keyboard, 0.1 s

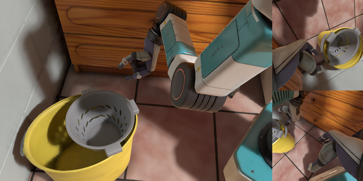R 249 676 531, -44 80 -41, -20 35 91, 93, tips 15 -10 122, 21 103 119, 4 105 123, -13 105 119, -28 101 98. L -39 703 600, -91 31 -28, -35 -93 12, 20, tips 15 -20 122, 15 -75 123, 6 -36 87, -8 -32 78, -18 -32 70. Camera 1017, -1 80 60, 100 1 0

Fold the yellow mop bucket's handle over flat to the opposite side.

esc
